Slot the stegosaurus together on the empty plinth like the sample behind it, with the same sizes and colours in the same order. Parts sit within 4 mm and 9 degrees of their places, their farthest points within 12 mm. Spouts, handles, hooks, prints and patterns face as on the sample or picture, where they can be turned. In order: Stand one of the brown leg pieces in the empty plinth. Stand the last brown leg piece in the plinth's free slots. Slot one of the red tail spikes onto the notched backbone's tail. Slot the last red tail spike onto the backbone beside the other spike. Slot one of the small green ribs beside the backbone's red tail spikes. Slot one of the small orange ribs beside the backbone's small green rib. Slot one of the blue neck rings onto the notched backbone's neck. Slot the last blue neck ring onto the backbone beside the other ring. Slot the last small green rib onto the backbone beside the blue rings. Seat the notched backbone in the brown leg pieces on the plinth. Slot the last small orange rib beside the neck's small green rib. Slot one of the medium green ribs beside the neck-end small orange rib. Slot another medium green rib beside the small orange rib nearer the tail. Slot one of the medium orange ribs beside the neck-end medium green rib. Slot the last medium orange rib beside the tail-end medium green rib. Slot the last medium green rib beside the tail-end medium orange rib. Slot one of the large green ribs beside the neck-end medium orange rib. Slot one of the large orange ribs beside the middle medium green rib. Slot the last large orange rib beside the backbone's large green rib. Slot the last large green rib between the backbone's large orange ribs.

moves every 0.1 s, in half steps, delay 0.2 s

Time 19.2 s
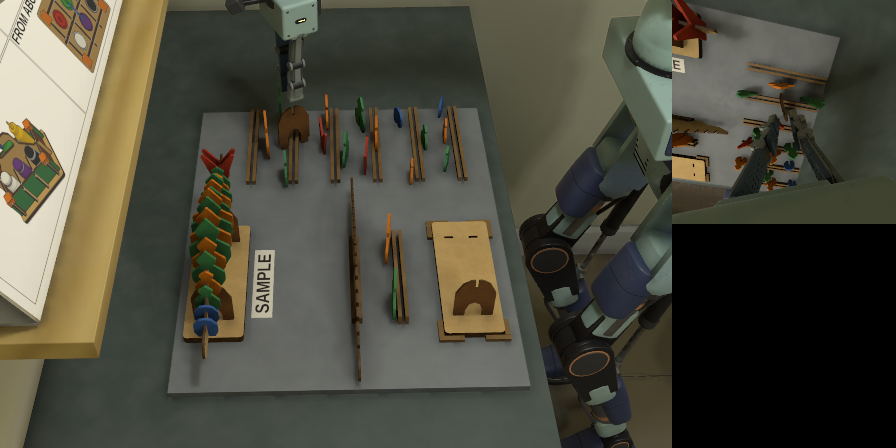C546 R479737561499600500454500589020e556626552

R502516500
R502530500
R500546502502498500500
R500548502
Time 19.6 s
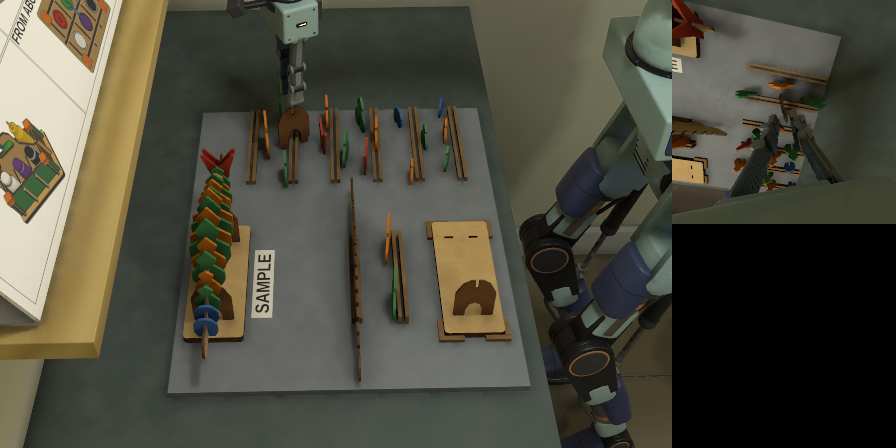C546 R479741561499600500454500589020e555627552

R500538500
R500522500
hold
hold
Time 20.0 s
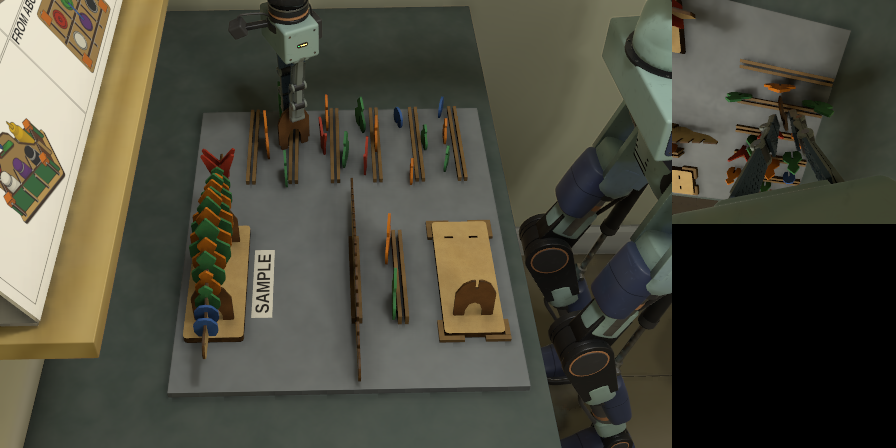C546 R479749561500600501454499589020e553632552

hold
R500500500500500500480
hold
hold
hold
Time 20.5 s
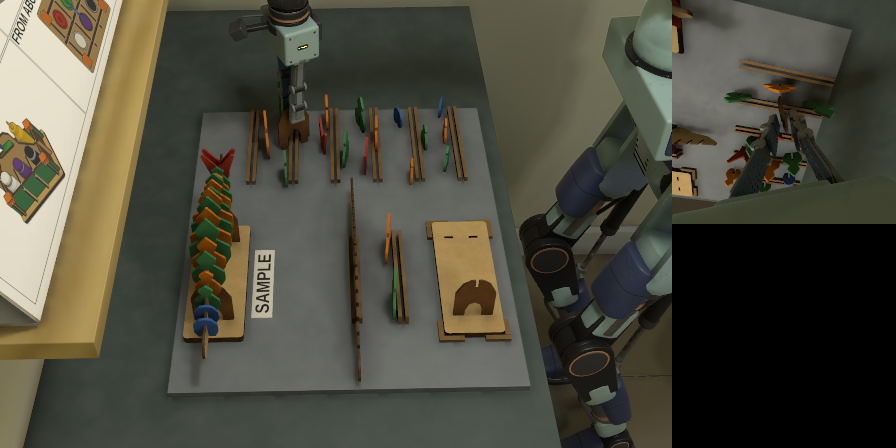C546 R479749561499600501454499589011e553632552

hold
hold
R500492500
R500478500
R504454497
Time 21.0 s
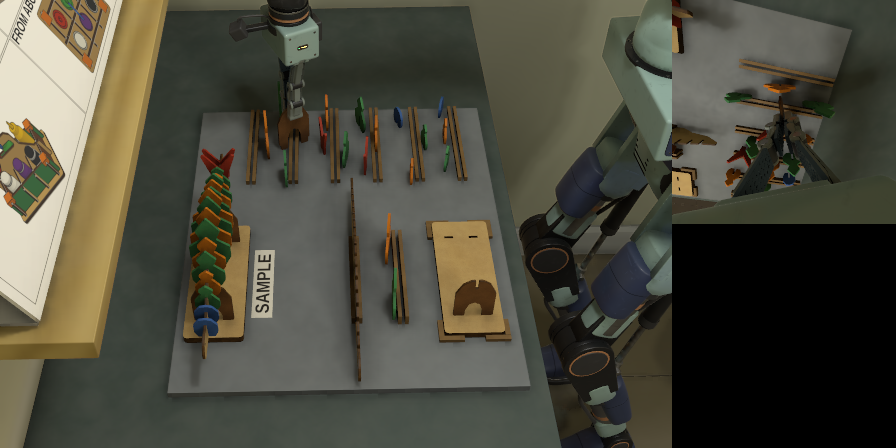C546 R479749561499600501454499589004e553631552

R507428494500504498500
R521414482500508498500
R540420465500512500500
R559440447500514500500
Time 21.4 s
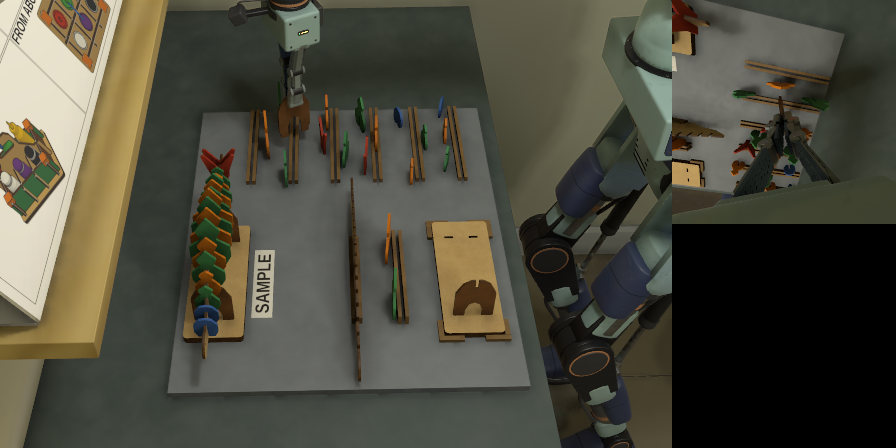C546 R480737560500600501456499590004e559623551

R571466437500514498500
R576490434500514498500
R580506431500514498500
R579514429500516498500
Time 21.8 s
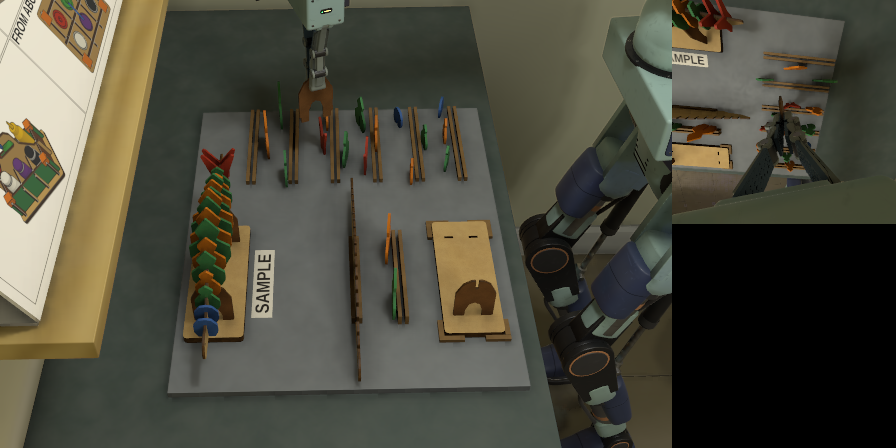C546 R494726549499600501465499594004e572610544

R579518429500516498500
R579520429500514498500
R580520431500514500500
R578522431500514500500
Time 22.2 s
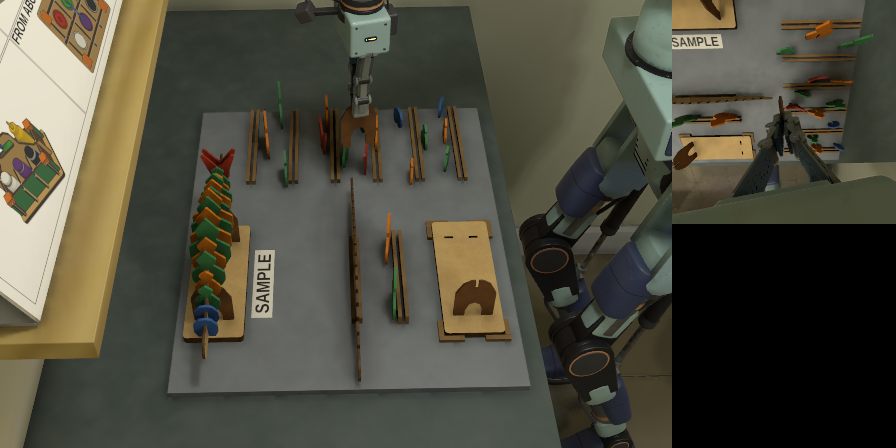C546 R511729533499600501476499597004e581604538

R578522431498514498500
R578524431498516498500
R578526431500516498500
R574530434500514500500
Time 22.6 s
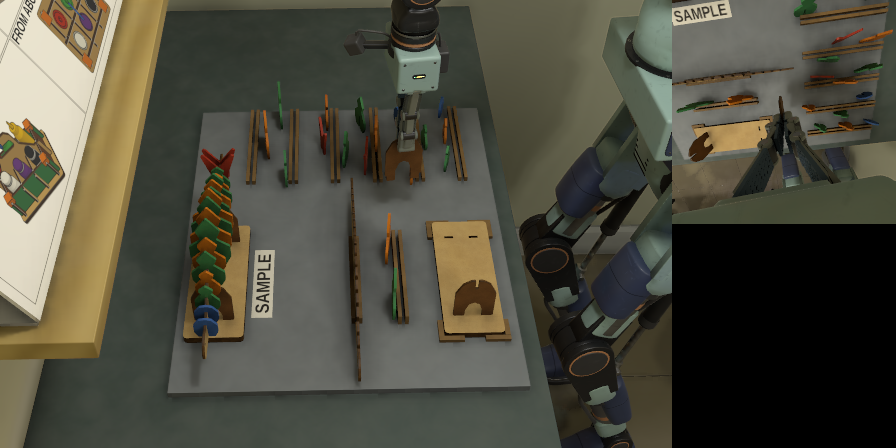C546 R529734518499600501487499599004e590601532

R567536439500512500500
R552536455500508498500
R528532476
R511522492
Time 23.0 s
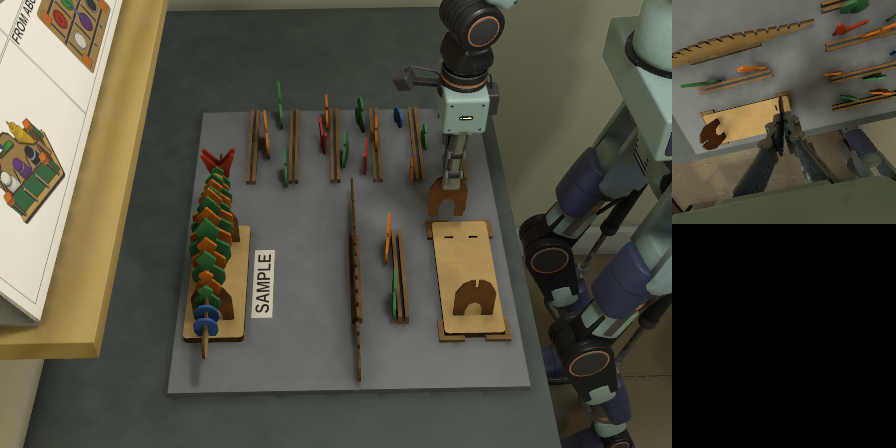C546 R544741505499600502497498600004e593601524

R502510500
hold
hold
hold
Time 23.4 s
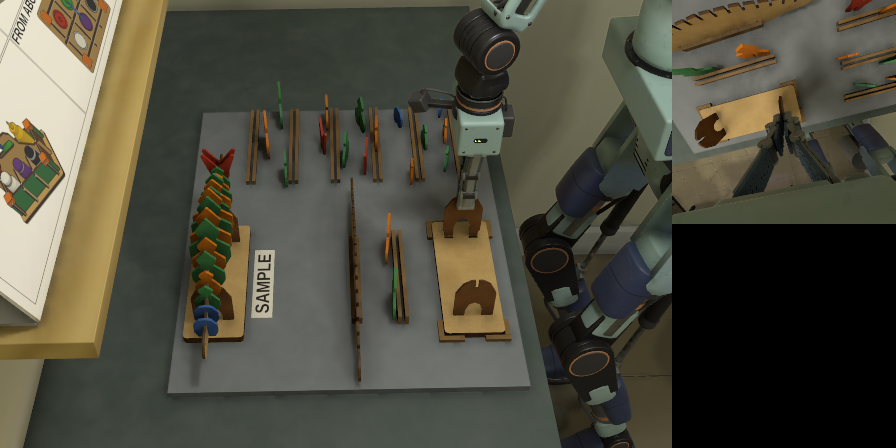C546 R547745503500600501497499600004e592603523

R502502500
R502504498
R502508498
R500510500
R500510500
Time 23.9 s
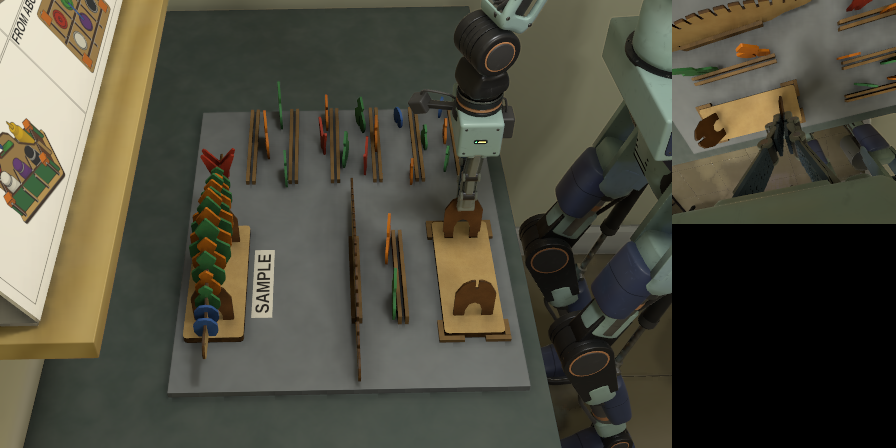C546 R547746502500600501497499600004e591603522

R500510500
R500514500
R500518502
R500518502
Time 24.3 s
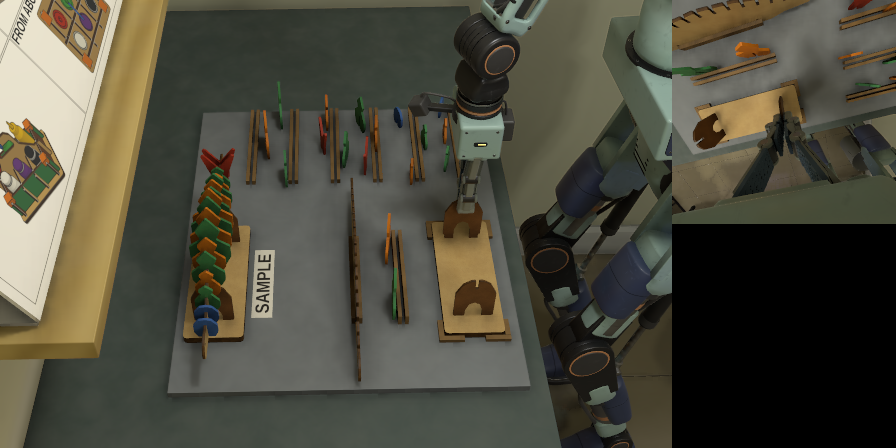C546 R547747502500600501497499600004e590604522

R500518502
R500518500
R500518500
hold
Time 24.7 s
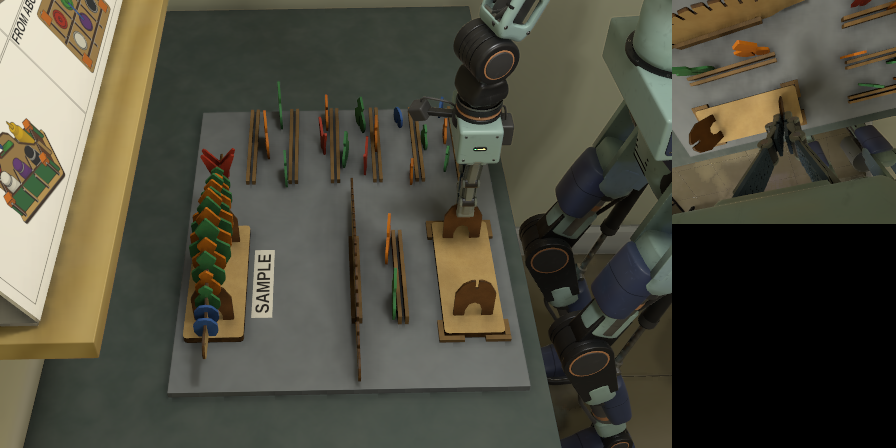C546 R547749502500600501497499600004e589605521

R500510502
R500506502
R500504502
R500502500
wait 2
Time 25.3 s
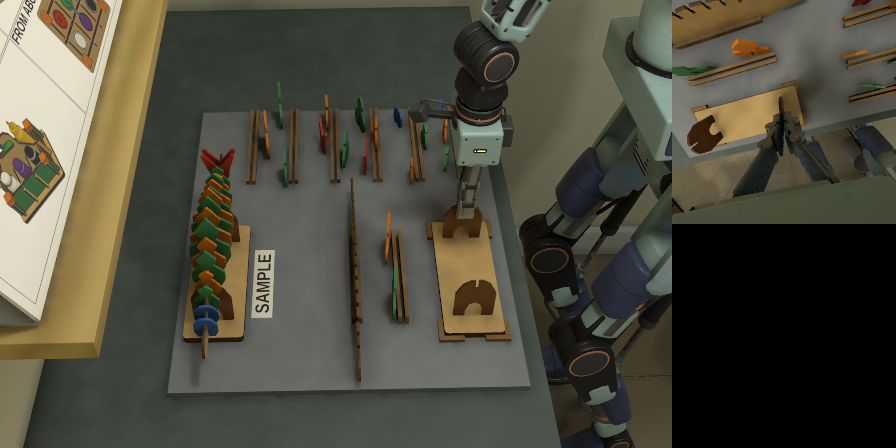C546 R547749502500600501497499600003e589605521

R500502502500500500514
hold
hold
hold
R500490498
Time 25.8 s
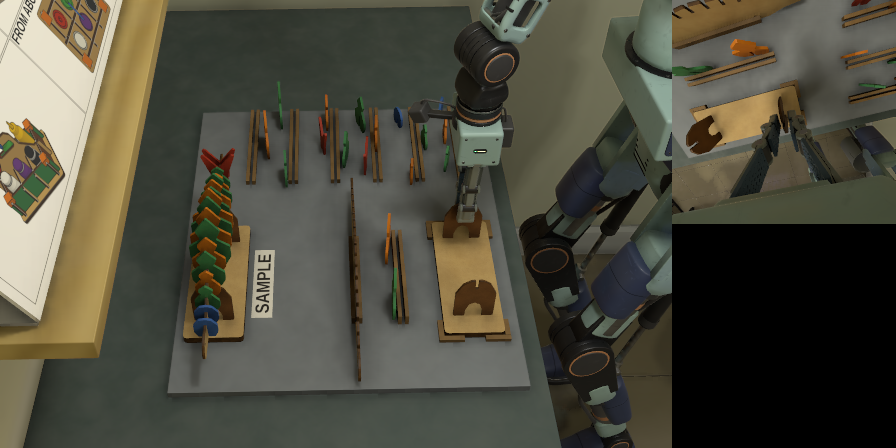C546 R547750503500600501497499600020e589605521

R500476500e517488503
R495464505500502500500e522484510
R488460511500504500500e520484518
R475464526500512500500e510488520
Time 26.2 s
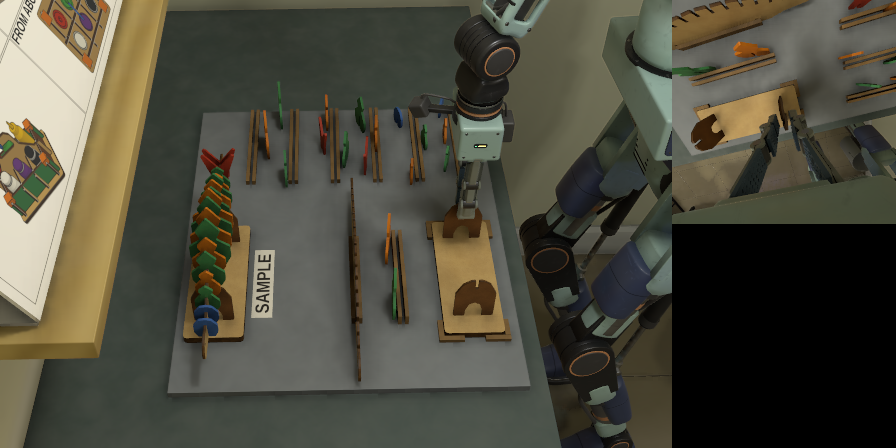C546 R547745503500600501498499600020e592603522

R461474540500526498500
R451484551500536498500
R447492551500538500500
R447496551500540502500
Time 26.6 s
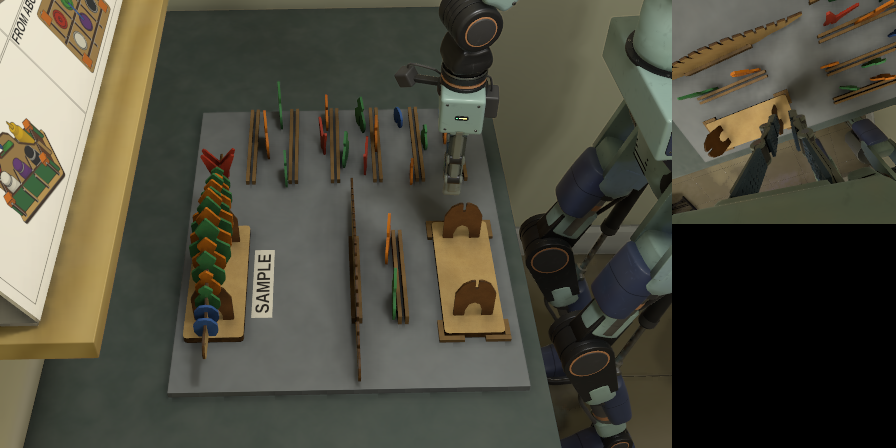C546 R539739511501600501515499599020e592601526

R448498553500538500500
R448500553500538500500
R448500553500538502500
R449500551500538502500
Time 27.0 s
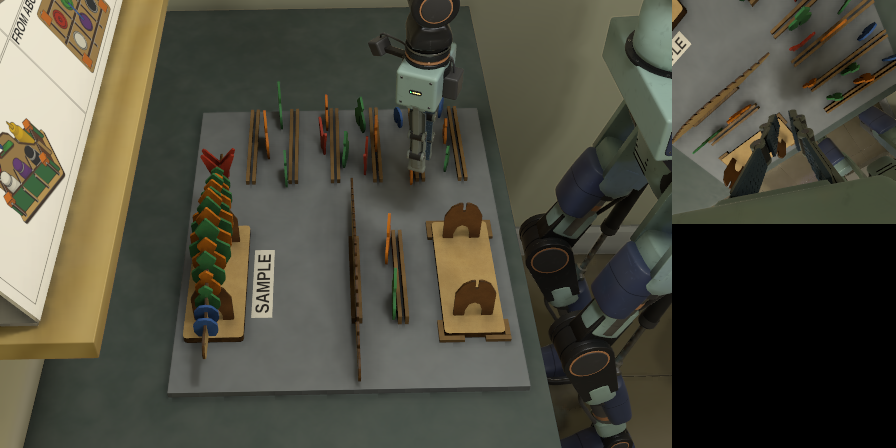C546 R527738522501600501544499590020e586604528

R447500551500538500500
R449502551500538500500
R448502553500538502500
R448502553500538502500
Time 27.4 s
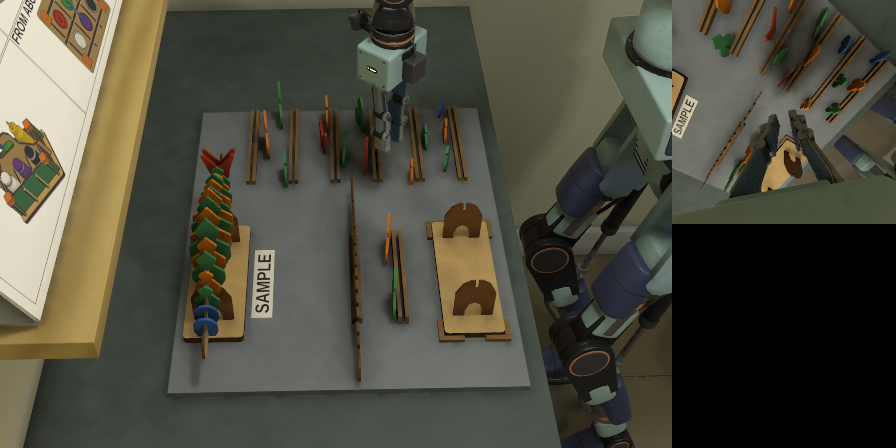C546 R516739534501600500568499573020e579608530

R448502553500538500500
R449504551500538500500
R449506551500540502500
R449510551500538502500
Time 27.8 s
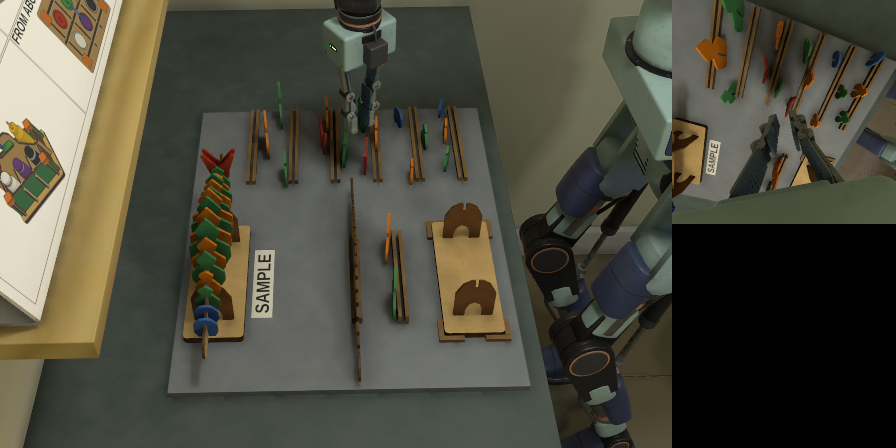C546 R504739545501600500586499550020e570614532

R447514551500536502500
R456518544500530500500
R471522530500518500500
R487518515500506502500
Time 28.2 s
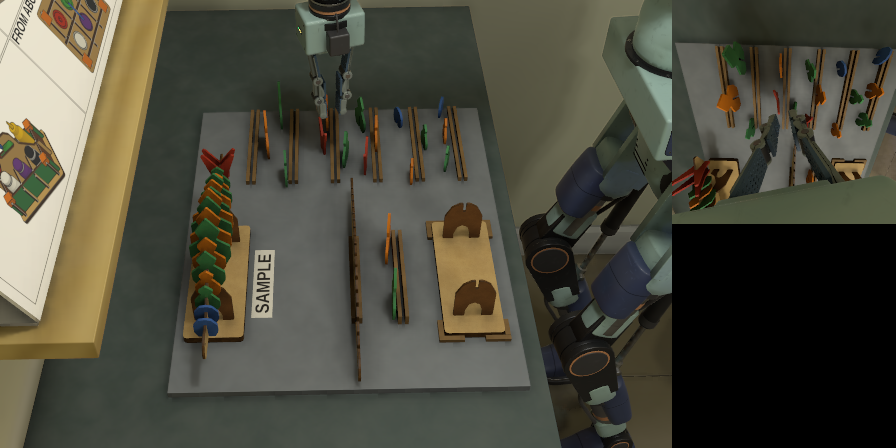C546 R494742556501600500597499525020e562622535

R495508505
hold
hold
hold
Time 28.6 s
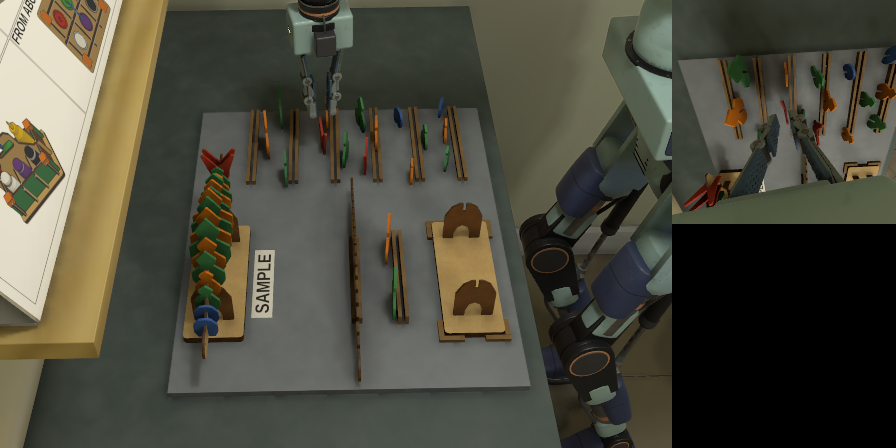C546 R492745558501600500597499523020e560624536

R502512498
R502526498
R502544500
R502554500
R502550498
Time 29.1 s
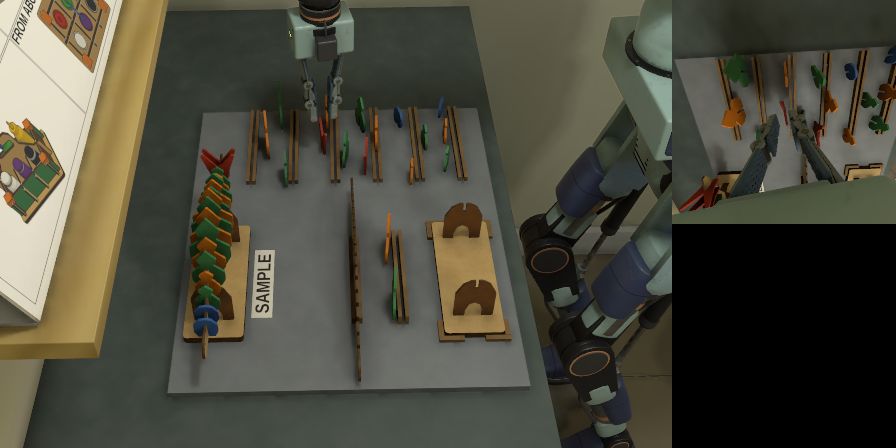C546 R492748558501600500597499523020e558627536

R500534498
R500516500
hold
hold
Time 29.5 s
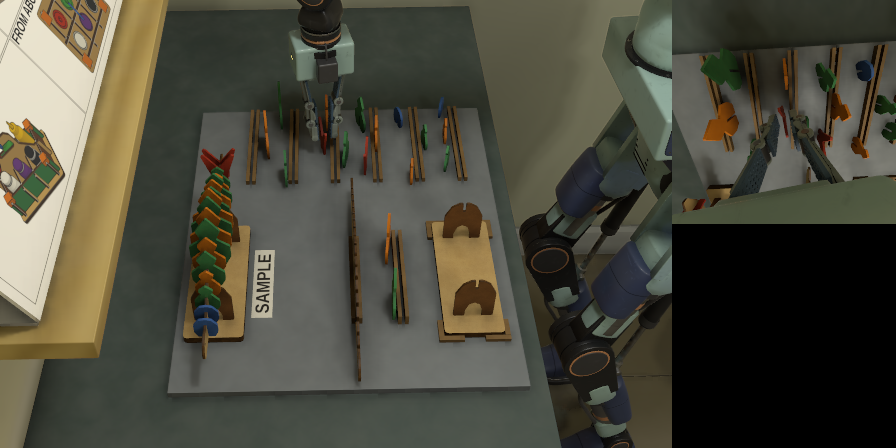C546 R492758557501600500597499523020e555631536

hold
R500500500500500500480
hold
hold
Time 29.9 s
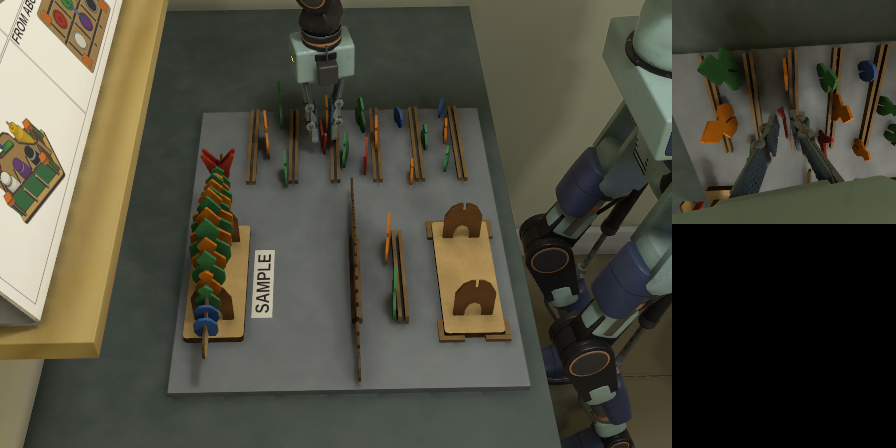C546 R492758557500600500597500523019e555631536

hold
hold
hold
R500498500
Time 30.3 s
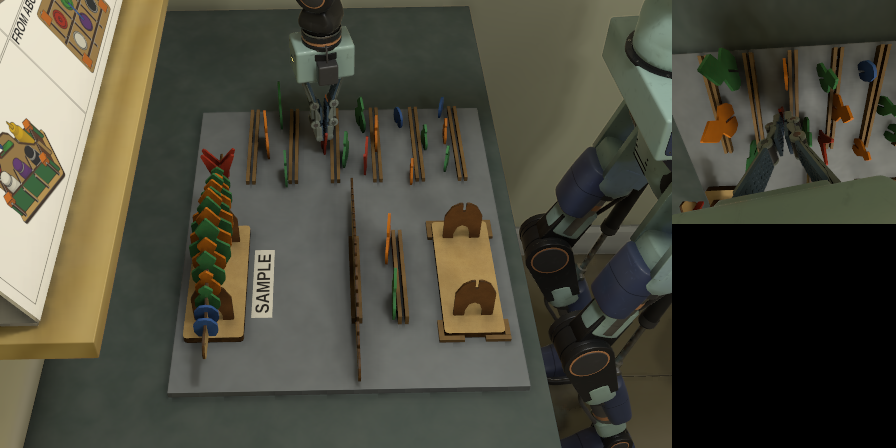C546 R492758557500600500597500523003e555631536

R500484500
R499468496500498500500
R502448479500492500500
R505434456500484500500e533464473
